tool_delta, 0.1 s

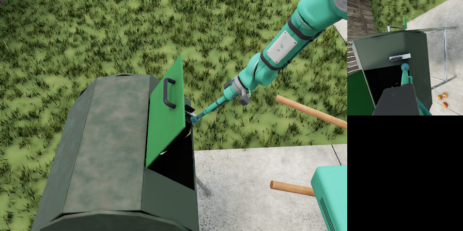R 19 829 786, -71 71 0, 71 71 1, 40. Camera 1193, -5 71 70, 100 6 0

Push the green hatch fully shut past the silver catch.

R492467462494500500500
